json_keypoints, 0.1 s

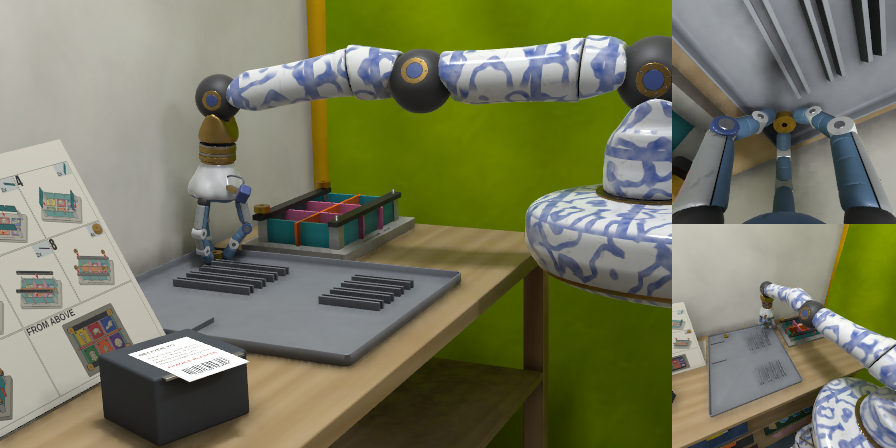R 730 120 821, 9 2 -100, 86 49 9, 24, tips 0 -19 147, 18 10 147, -18 10 148. Base. Camera -255 1605 1286, 44 -87 -24, -89 -45 -4
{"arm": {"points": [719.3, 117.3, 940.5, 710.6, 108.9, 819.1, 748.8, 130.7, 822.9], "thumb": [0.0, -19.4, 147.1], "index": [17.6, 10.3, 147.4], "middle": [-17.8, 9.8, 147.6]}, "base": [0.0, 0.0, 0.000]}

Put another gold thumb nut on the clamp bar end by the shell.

{"arm": {"points": [720.0, 117.0, 939.3, 718.3, 112.6, 818.6, 742.8, 126.6, 821.0], "thumb": [0.0, -16.8, 146.3], "index": [11.6, 6.8, 144.5], "middle": [-11.7, 6.8, 144.7]}, "base": [0.1, 0.2, 0.000]}
